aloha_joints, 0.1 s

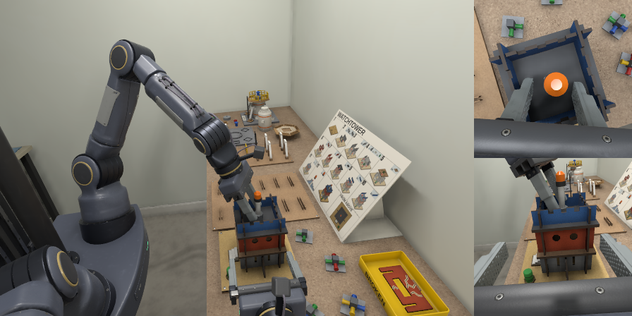R joints 67 63 67 93 7 64 76, 473 -186 163, 6 99 -14, 100 -7 0, 110. L joints -23 33 11 101 -43 39 35, 494 -20 166, 38 -18 -91, -43 -90 0, 46. Torso joints 537. Base. Camera 391 -558 627, 11 87 -49, 98 -16 -7
[-0.410, 0.579, 0.198, 1.764, -0.747, 0.674, 0.613, 0.42, 1.173, 1.099, 1.167, 1.629, 0.117, 1.111, 1.333, 1.00, 0.537, 0.000, 0.000, 0.000]

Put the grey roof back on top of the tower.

[-0.405, 0.479, 0.240, 1.777, -0.683, 0.761, 0.563, 0.42, 1.174, 1.099, 1.167, 1.629, 0.117, 1.111, 1.333, 1.00, 0.537, 0.000, 0.000, 0.000]
